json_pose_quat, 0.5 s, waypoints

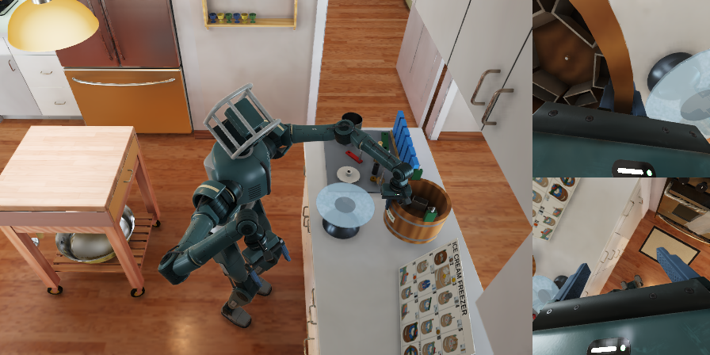R 393 -379 371, 42 0 -91, -32 -94 -15, 110. L 617 237 162, 0 -1 -100, -89 -46 1, 16. Base. Camera 708 -966 1507, -34 59 -73, 87 50 0
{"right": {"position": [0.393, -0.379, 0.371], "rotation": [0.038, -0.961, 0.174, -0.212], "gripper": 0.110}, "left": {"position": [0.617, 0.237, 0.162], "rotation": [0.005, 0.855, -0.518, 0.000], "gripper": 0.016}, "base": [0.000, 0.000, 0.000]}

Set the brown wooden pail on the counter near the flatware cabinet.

{"right": {"position": [0.390, -0.380, 0.372], "rotation": [0.039, -0.961, 0.174, -0.213]}, "left": {"position": [0.619, 0.237, 0.174], "rotation": [-0.034, 0.855, -0.517, 0.022], "gripper": 0.006}, "base": [0.000, 0.003, -0.012]}
